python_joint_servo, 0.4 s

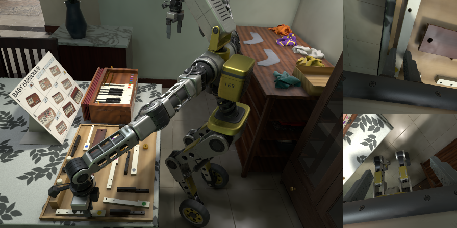R joints 140 40 -109 103 -50 97 -121, 370 -162 334, 0 0 -100, 0 -100 0, 110. L joints 80 92 -115 29 -59 74 -37, 148 785 28, 0 0 -100, 51 -86 0, 15. Torso joints 331. Base. Camera -300 1083 824, 37 -71 -60, -86 -50 6
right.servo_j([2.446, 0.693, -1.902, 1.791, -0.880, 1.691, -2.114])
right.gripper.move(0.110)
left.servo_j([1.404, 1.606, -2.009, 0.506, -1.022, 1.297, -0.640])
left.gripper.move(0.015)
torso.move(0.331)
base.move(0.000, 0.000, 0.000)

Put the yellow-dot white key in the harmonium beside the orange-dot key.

left.servo_j([1.485, 1.671, -1.780, 0.583, -1.316, 1.417, -0.570])
left.gripper.move(0.000)
